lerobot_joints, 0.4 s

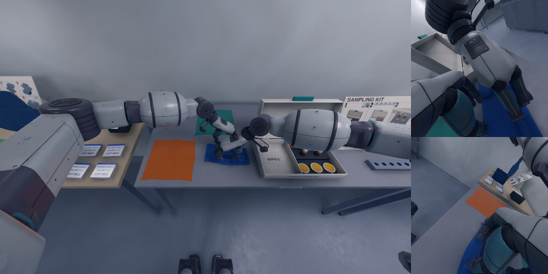R joints 84 55 -99 113 95 -42 -40, 518 -116 47, -1 0 -100, 3 100 0, 44, tips 22 26 153, 30 90 154, 6 90 154. L joints 86 28 -95 95 92 -45 -29, 609 -102 63, 0 0 -100, -1 100 0, 44, tips 21 -26 153, 30 -90 154, 6 -90 154. Torso joints 547. Base. Head 0 50. Camera 134 0 671, 64 0 -77, 0 -100 0
{"right_j1.pos": 84.4, "right_j2.pos": 55.1, "right_j3.pos": -99.3, "right_j4.pos": 113.0, "right_j5.pos": 95.2, "right_j6.pos": -41.6, "right_j7.pos": -40.5, "right_grip.pos": 37, "right_thumb_x.pos": 21.6, "right_thumb_y.pos": 26.0, "right_thumb_z.pos": 152.8, "right_index_x.pos": 29.7, "right_index_y.pos": 90.2, "right_index_z.pos": 154.2, "right_middle_x.pos": 5.9, "right_middle_y.pos": 90.1, "right_middle_z.pos": 154.2, "left_j1.pos": 85.7, "left_j2.pos": 27.8, "left_j3.pos": -95.4, "left_j4.pos": 94.5, "left_j5.pos": 92.0, "left_j6.pos": -44.7, "left_j7.pos": -29.3, "left_grip.pos": 37, "left_thumb_x.pos": 21.0, "left_thumb_y.pos": -25.9, "left_thumb_z.pos": 153.0, "left_index_x.pos": 29.8, "left_index_y.pos": -89.7, "left_index_z.pos": 154.2, "left_middle_x.pos": 5.7, "left_middle_y.pos": -90.5, "left_middle_z.pos": 154.5, "t1.pos": 546.6, "forward.pos": 0.0, "left.pos": 0.0, "turn_left.pos": 0.0, "pan.pos": 0.0, "tilt.pos": 50.0}

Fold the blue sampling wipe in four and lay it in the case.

{"right_j1.pos": 83.9, "right_j2.pos": 55.0, "right_j3.pos": -99.4, "right_j4.pos": 112.6, "right_j5.pos": 95.1, "right_j6.pos": -41.2, "right_j7.pos": -40.8, "right_grip.pos": 37, "right_thumb_x.pos": 21.2, "right_thumb_y.pos": 25.4, "right_thumb_z.pos": 153.0, "right_index_x.pos": 29.6, "right_index_y.pos": 90.4, "right_index_z.pos": 154.2, "right_middle_x.pos": 6.0, "right_middle_y.pos": 90.3, "right_middle_z.pos": 154.2, "left_j1.pos": 84.7, "left_j2.pos": 25.4, "left_j3.pos": -95.9, "left_j4.pos": 91.5, "left_j5.pos": 93.8, "left_j6.pos": -44.2, "left_j7.pos": -33.9, "left_grip.pos": 37, "left_thumb_x.pos": 21.2, "left_thumb_y.pos": -26.4, "left_thumb_z.pos": 153.1, "left_index_x.pos": 29.8, "left_index_y.pos": -89.7, "left_index_z.pos": 154.2, "left_middle_x.pos": 5.7, "left_middle_y.pos": -89.9, "left_middle_z.pos": 154.4, "t1.pos": 546.8, "forward.pos": 0.1, "left.pos": 0.1, "turn_left.pos": 0.0, "pan.pos": -0.1, "tilt.pos": 50.0}
